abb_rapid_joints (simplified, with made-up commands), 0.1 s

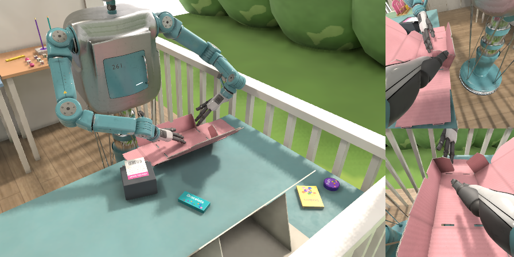R joints 54 19 -79 79 90 -56 -8, 347 27 780, -60 8 -80, 37 91 -18, 29, tips 55 104 74, 27 143 97, 5 152 103. L joints 21 52 -25 91 89 -92 -49, 320 323 812, -50 6 -86, -23 95 20, 27, tips 55 -104 75, 26 -139 103, 4 -153 101. Torso joints 318. Base. Camera 1408 -536 1628, -69 48 -55, 58 81 -2
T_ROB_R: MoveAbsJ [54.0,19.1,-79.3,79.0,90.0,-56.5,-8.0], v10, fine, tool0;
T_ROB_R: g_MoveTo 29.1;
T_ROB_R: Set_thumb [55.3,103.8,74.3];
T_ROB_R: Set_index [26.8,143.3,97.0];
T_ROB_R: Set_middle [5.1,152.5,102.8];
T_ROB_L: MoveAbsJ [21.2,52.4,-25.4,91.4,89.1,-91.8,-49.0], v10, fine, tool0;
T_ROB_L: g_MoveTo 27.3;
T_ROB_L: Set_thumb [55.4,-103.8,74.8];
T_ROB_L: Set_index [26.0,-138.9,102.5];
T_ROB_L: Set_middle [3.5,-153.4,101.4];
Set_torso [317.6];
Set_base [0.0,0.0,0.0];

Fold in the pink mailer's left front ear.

T_ROB_R: MoveAbsJ [54.4,18.0,-80.3,77.2,90.1,-58.5,-7.2], v80, fine, tool0;
T_ROB_R: g_MoveTo 13.9;
T_ROB_R: Set_thumb [54.5,103.7,74.4];
T_ROB_R: Set_index [26.8,143.2,97.1];
T_ROB_R: Set_middle [-1.9,142.5,112.0];
T_ROB_L: MoveAbsJ [24.0,49.9,-28.0,89.6,89.6,-96.0,-41.8], v150, fine, tool0;
T_ROB_L: g_MoveTo 29.1;
T_ROB_L: Set_thumb [55.5,-104.2,75.0];
T_ROB_L: Set_index [26.4,-143.8,96.4];
T_ROB_L: Set_middle [4.0,-153.9,100.6];
Set_base [0.0,0.1,0.0];
